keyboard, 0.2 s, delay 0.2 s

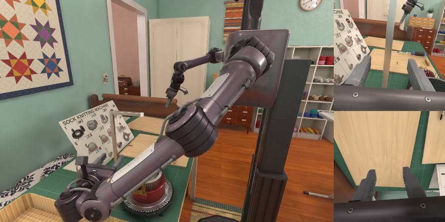R 10 341 1177, -32 93 20, -33 9 -94, 44. L -200 362 538, 18 0 98, 98 0 -18, 60. Base. Camera 560, 0 32 95, 100 0 0

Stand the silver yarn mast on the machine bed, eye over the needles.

R> s1 L> d12 r15 s19
